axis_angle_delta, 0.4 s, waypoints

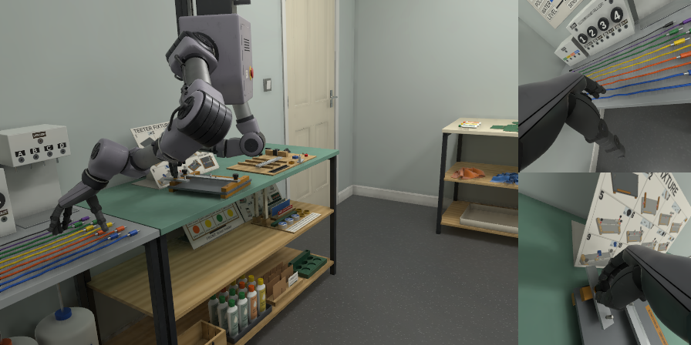R 304 -357 75, 0 1 -100, 45 -89 -1, 18, tips 14 30 124, 22 64 125, 5 62 125, -12 41 57, -27 39 52. L 320 390 133, 0 0 -100, -100 0 0, 96, tips 15 12 123, 26 -105 124, 5 -106 125, -16 -106 122, -40 -102 103. Base. Camera -267 1375 541, 11 -96 -26, -99 -10 -4

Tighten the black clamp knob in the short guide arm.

right position: 0.2 -0.1 0.1; rotation: -0.01 0.01 -1.00 36.4; gripper: 0.3; thumb: 0.2 1.3 -0.4; index: -0.1 -0.6 -0.2; middle: 0.0 -0.6 -0.2; ring: 0.0 0.2 -0.2; little: 0.0 0.1 -0.1
left position: 0.1 -0.1 0.0; rotation: -0.95 0.27 -0.12 0.2
base: 0.0 0.0 0.0
